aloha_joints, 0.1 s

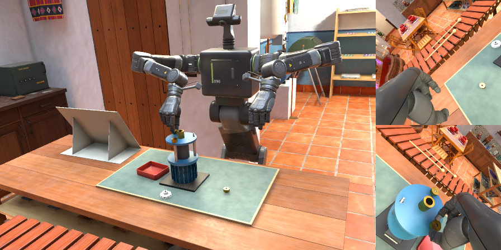R joints 102 25 -104 97 64 -66 74, 537 -41 1072, 0 0 -100, 99 12 0, 9, tips 16 30 124, 16 64 125, 7 43 66, -9 41 58, -21 40 53. L joints 117 60 -117 99 83 -53 34, 534 312 1113, 0 0 -100, -99 15 0, 21, tips 14 -22 124, 15 -73 126, 6 -43 73, -10 -41 66, -21 -39 59. Torso joints 377. Base. Camera 1572 613 1519, -82 -47 -33, -47 88 -7
[2.041, 1.054, -2.036, 1.730, 1.442, -0.922, 0.595, 0.22, 0.014, -0.022, 0.124, 0.015, -0.073, 0.126, 0.006, -0.043, 0.073, -0.010, -0.041, 0.066, -0.021, -0.039, 0.059, 1.786, 0.428, -1.822, 1.685, 1.119, -1.150, 1.292, 0.09, 0.016, 0.030, 0.124, 0.016, 0.064, 0.125, 0.007, 0.043, 0.066, -0.009, 0.041, 0.058, -0.021, 0.040, 0.053, 0.377, 0.000, 0.000, 0.000]

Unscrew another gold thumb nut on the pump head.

[2.040, 1.056, -2.036, 1.730, 1.441, -0.921, 0.594, 0.22, 0.015, -0.022, 0.124, 0.015, -0.071, 0.126, 0.006, -0.043, 0.073, -0.010, -0.041, 0.066, -0.021, -0.039, 0.059, 1.779, 0.500, -1.826, 1.660, 1.260, -0.927, 0.854, 0.00, 0.015, 0.035, 0.123, 0.017, 0.058, 0.124, 0.007, 0.043, 0.065, -0.010, 0.041, 0.057, -0.021, 0.041, 0.051, 0.378, 0.000, 0.000, 0.000]
